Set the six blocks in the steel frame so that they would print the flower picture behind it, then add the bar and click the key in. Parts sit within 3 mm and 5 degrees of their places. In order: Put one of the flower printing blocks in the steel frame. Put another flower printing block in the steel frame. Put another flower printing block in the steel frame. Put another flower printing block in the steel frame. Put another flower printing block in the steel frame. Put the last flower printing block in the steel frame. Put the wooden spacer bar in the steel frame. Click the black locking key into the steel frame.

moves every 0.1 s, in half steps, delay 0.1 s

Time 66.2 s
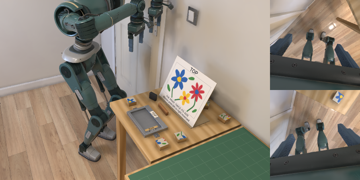C536 R505649556500600500456500410110e452604504 L533648615500600500456500410110e517563683

hold
R500494500 L500494500
R500482500e500482500 L500482500e500482500
R500464500e500464500 L500464500e500464500
R500454500e500456500 L500454500e498456501
R500452500e500456500 L500452500e498458501
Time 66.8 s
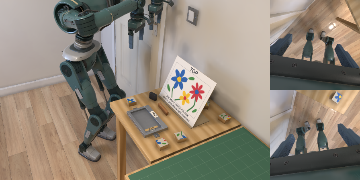C536 R505642556501600500456501410110e452598504 L533641615500600500457500410110e517557683

R500454500e500458500 L500454500e500460503
R500460500e500460500 L500460500e500460500
R500472500e500464500 L500472500e502462496
Re500480500 Le503476495
hold
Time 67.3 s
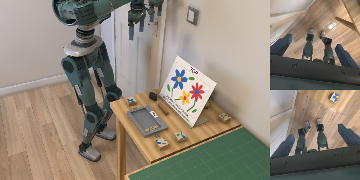C536 R505633556500600500456500410110e452588504 L533632615500600500457500410110e517547682

hold
L500498500
hold
B500500499
B497499490
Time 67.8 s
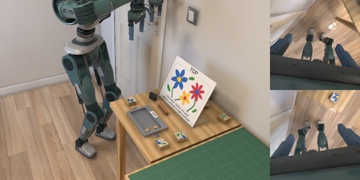C536 R505633556500600500456500410110e452588504 L533632615500600500456500410110e517547682

B491498474
R497498500 B485497458
B481496446
B479496439
B479496439
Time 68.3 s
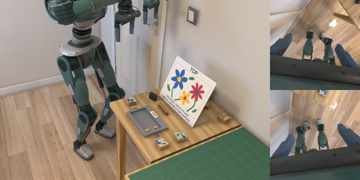C536 R484633547501600500442501419110e423588505 L521632600500600500442500418110e517547670

B482496445
B486497456
B491498472
B497499489
B502502494
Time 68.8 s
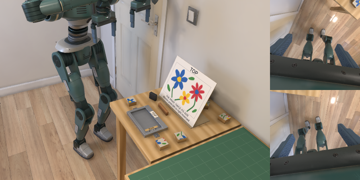C536 R465633542501600500431501428110e399588509 L509632589500600500431500427110e515547658

B506505487
B509507475
B512509465
B515511456
B518513448
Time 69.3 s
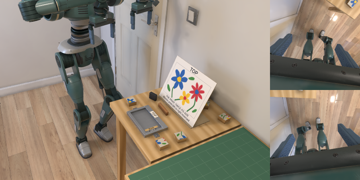C536 R463633536501600500424501435110e393588510 L511632579500600500424500435110e524547647

B521515441
B523517435
B524518429
B526518425
B527519423
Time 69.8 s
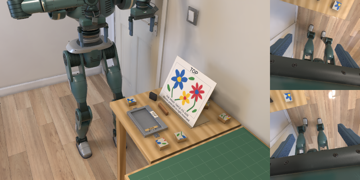C536 R452633525501600500410500457110e378588517 L510632553500600500410500457110e540547616

B528520422
B528520422
B528519423
B527518425
B525518429
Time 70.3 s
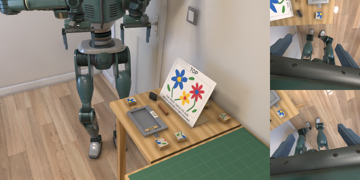C536 R436633514501600500401501486110e363588530 L500632525500600500401500485110e547547576

B523517434
B521515440
B518513448
B515511456
B512509464
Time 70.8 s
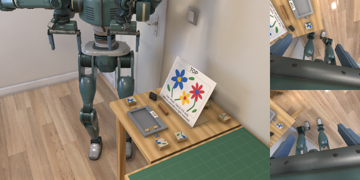C536 R423633510501600500400501508110e355588541 L488632506500600500400500507110e545547546

B509507473
B506505483
B503502493
hold
hold
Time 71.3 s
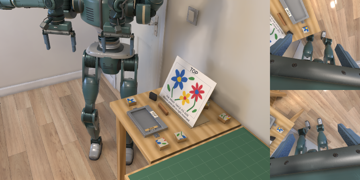C536 R420633510500600500401501513110e353588544 L484632502500600500401500513110e543547538

hold
hold
L508502488503504500481e513516487
L519504472504512499500e526536472
L537510447507520497500e539562456
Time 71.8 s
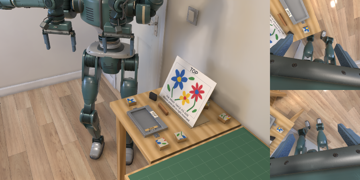C536 R419633510500600500401501513110e353588544 L486632499500600502402500517097e546551535

L554514423510528497500e543582448
L568520409509532498500e541586452
L577524408506532498500e534582463
L581528409502528499500e522566473
L584532413499526498500e511546481
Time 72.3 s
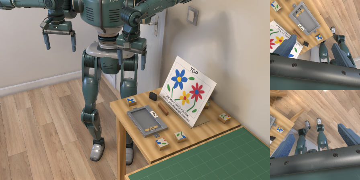C536 R420633510500600500401500513110e353588544 L504638475503600508410499544091e555572524

L585536417497522500500e507538487
L588538422496516501500e507538487
L595540427496510501500e506538488
L598542434496506501500e504536489
L600544443496502501500
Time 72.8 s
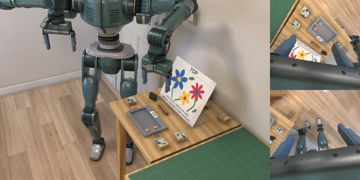C536 R420633510500600500401501513110e353588544 L530649454503600506417499555091e557583520

L604544450497496500500
L610546461497490500500
L611546472497486500500
L612546490497482500500
L612546505497478500500
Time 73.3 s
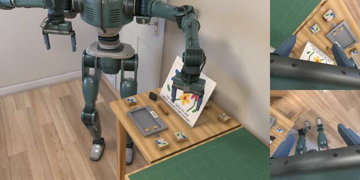C536 R420633510500600500401501513110e353588544 L560662446502600506412499547091e558597517

L612544521497476500500
L610544535497474500500
L606542546497472500500
L604540553497470500500
L600540558497470500500
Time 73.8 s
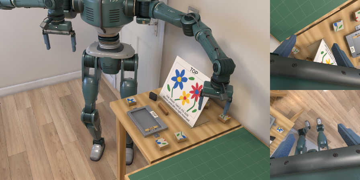C536 R420633510500600500401501513110e353588544 L590674456501600504403500522091e569605524

L598540565499470498500
L590544571500466500500e540514540
L582550573500462500500e534514539
L563566572500452500500
L542582569500444500500
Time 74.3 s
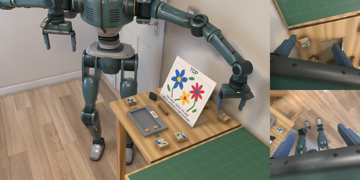C536 R420633510501600500401501513110e353588544 L614688475499600504401500486091e579611535

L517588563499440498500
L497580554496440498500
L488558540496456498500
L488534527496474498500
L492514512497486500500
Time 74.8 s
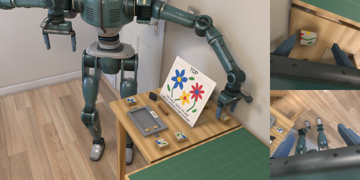C536 R420633510500600500401501513110e353588544 L615707488500600500417500444091e586614546

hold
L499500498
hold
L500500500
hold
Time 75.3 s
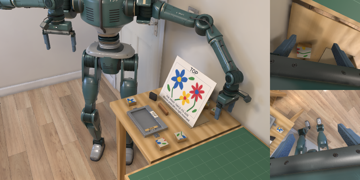C536 R420633510500600500401500513110e353588544 L615707488499600500419500442091e587613547

L494498512507498505500
L484498528516494510500
L479498537520492515500
L479498537520492515500
L486498527514494512500
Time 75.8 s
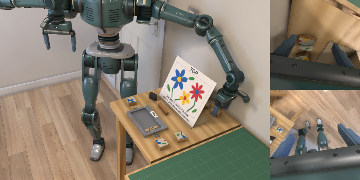C536 R420633510500600500401500513110e353588544 L611707496490599513422500438091e586614546

L493498511
hold
hold
L492506512505500503503e497496493
L483512521509500508500e495502491
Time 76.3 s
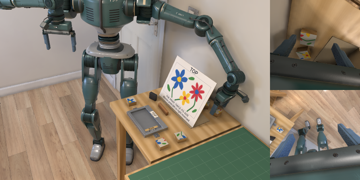C536 R420633510500600500401500513110e353588544 L609707498486598517423500437093e586614545

L487514513507500505500
L497518505
L500522500
L500526500
L502520499
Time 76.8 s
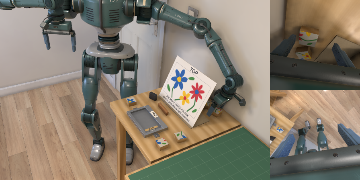C536 R420633510500600500401501513110e353588544 L608712500484597520423500437094e584618543

L502510499
L500504500
hold
hold
L500502500
L500504500500500500460
